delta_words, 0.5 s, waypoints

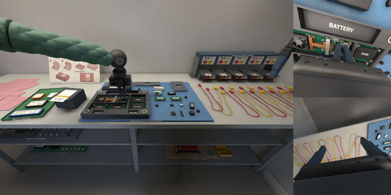R 509 153 376, 0 100 0, -100 0 0, 110. L -140 355 553, 0 100 0, 100 0 0, 10. Head 0 33. Camera 1257, 0 56 83, 100 0 0

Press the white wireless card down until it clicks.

R right 0 L left 1 down 4 tipaway 0 close 10
